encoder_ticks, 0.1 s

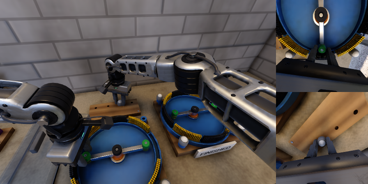R joints 88 -1 -105 45 -80 78 -106, 562 -15 37, 0 0 -100, 49 87 0, 28. L joints 104 36 -109 130 -88 75 -12, 305 104 86, 0 0 -100, -97 24 0, 31. Torso joints 411. Base. Camera 124 -17 446, 76 -16 -63, -20 -98 0
3054,2042,848,2559,1138,2934,841,28,3228,2459,813,3529,1049,2902,1910,31,411,0,0,2048

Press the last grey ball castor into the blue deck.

3054,2042,848,2559,1138,2934,841,0,3253,2459,815,3531,1075,2903,1905,39,411,0,0,2048
